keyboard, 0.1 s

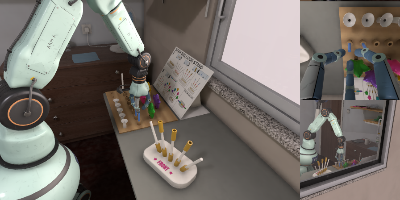R -36 541 737, -1 100 1, 16 0 99, 26, tips 0 -21 147, 18 10 147, -18 11 147. Base. Camera 652, 2 56 83, 100 -3 0

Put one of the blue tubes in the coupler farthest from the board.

> f7
